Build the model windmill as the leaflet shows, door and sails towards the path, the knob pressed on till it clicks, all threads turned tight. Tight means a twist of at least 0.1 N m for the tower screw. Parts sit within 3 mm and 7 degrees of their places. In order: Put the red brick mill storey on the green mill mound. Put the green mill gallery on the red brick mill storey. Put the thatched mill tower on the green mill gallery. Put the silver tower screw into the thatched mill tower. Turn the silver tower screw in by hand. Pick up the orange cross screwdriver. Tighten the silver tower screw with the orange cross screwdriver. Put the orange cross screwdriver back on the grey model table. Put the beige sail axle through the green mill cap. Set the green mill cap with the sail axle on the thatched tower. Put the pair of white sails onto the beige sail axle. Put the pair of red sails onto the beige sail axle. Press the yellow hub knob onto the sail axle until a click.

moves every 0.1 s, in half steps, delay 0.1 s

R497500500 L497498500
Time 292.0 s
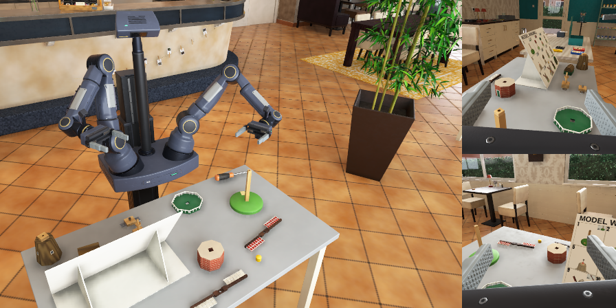C531 R400665533592507461461494408110e363616617 L528682584441507419420506559110e509635670

R497496500 L497494500
R497486500e500486500 L497486500e500486500
R499472501e499470499 L499472501e503472500
R497460500e499458499 L499460501e501460501
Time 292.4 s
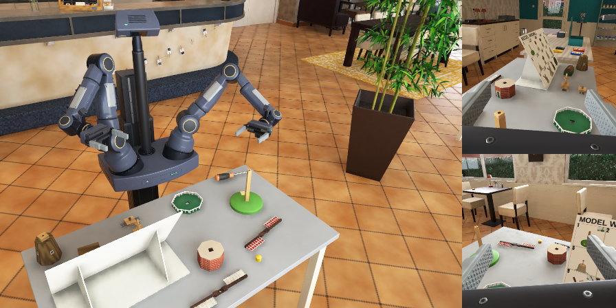C531 R400663533592507461461493408110e363615617 L528679584441507419420506559110e508634669

R497452500e501460504 L497452500e497456500
R497446500e504460507 L499446499e496452499
R499452501e503460506 L497450500e496456499
R499454499e501458501 L497452500e497456500
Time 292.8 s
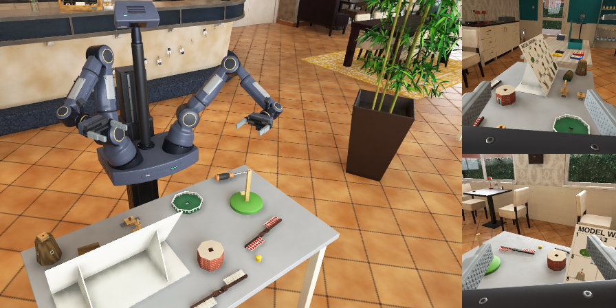C531 R400653533592507461461494408110e364607618 L528669584441507419420506559110e508625669

R497458500e499460499 L497458500e500460500
R497458500e500458500 L500456500e500458500
R499460501e500458500 L500458500e500460500
R499460501e499458499 L497460500e500460500
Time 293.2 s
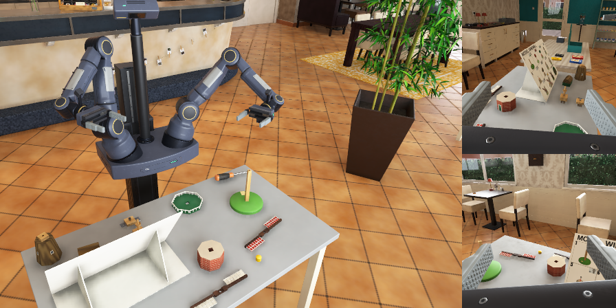C531 R400643533592507461461494408110e364598619 L528660584441507419420506559110e508616669

R497458500e499458499 L497458500e500458500
R497458500e499458499 L497458500e500458500
R497460500e500458497 L497458500e500460500
R497462500e500458497 L497460500e501460501
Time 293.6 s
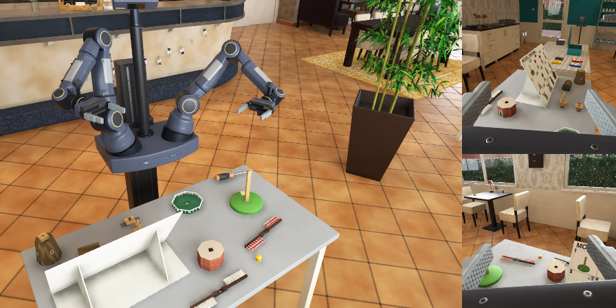C531 R400634533592507461461493408110e364589619 L528651584441507419420506559110e508607669

R497466500e497458494 L499466501e504464501
R497478500e496462490 L499476501e507472501
hold
R499498499
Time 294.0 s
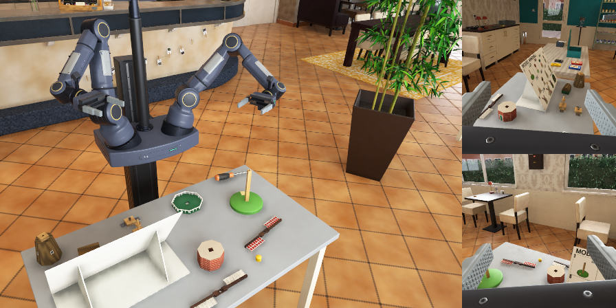C531 R400629533592507461461493408110e363580617 L528645584441507419420506559110e509599670

hold
L497496500
hold
R501502499503500500500 L497498500503500500500
R520512491511502506500 L494502500514498500500
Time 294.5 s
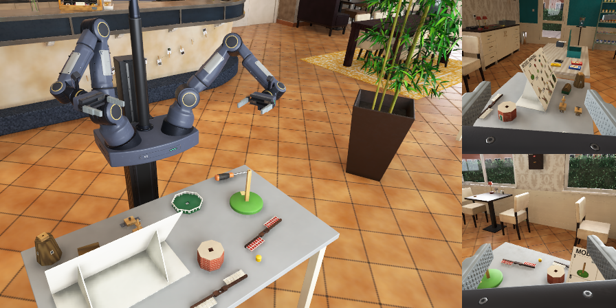C531 R400629533592507461461493408110e363579617 L528645584441507419420506559110e509599670

R542526483521504512500 L492504500530498501500
R565544474533506518500 L487506502545496502500
R579560465540508522500 L484510504557492502500
R579576462540510525500 L482510504559486499500
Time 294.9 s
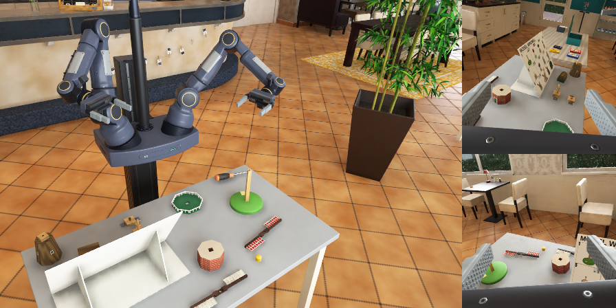C531 R410634529590521461459504409110e363579617 L527646584442523421419493558110e504594667

R572584461534510525500 L484510504558480495500
R567590462529512525500 L486510506556474491500
R562588463523512525500 L487508504549470487500
R559586465519512524500 L489506506541466484500
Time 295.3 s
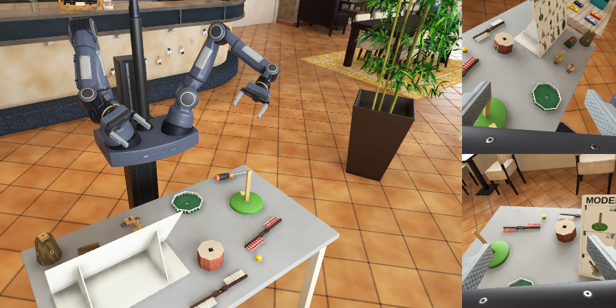C531 R426652520581546463451519415110e356577599 L524649585454557432411474538110e490584664

R558584467516512521500 L489506506537464483500
R545566474509510517500e450556337 L490502504524468484500
R537550480504510513500e467558365 L493500504514474486500
R529538481503510508500e492550397 L493500504508478489500
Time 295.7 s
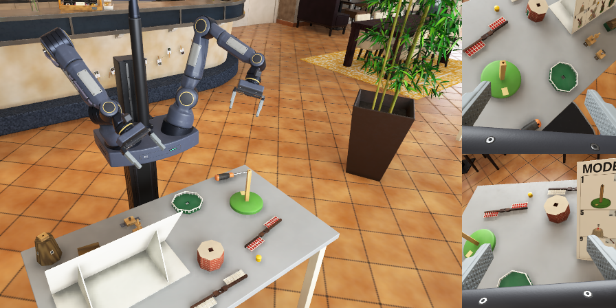C531 R438669513570562464441520422110e344584564 L522650586479578441402479508110e474579663

R530538484503508508500 L496502504507478487500
R537552480503508511500 L494500503504470484500
R549568470500512514500 L492498503498460479500
R560584464500516514500 L487496502487454476500
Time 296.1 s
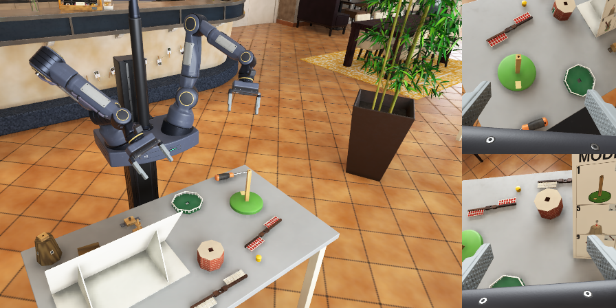C531 R445679509562568461435518426110e345595542 L521651587498582443401489488110e462577663

R562586463496518513500 L487494499476454476500
R563586461493518510500 L490492502473460479500
R563584461490518507500 L493492504474472486500
R565584460489520506500 L496496504482484493500
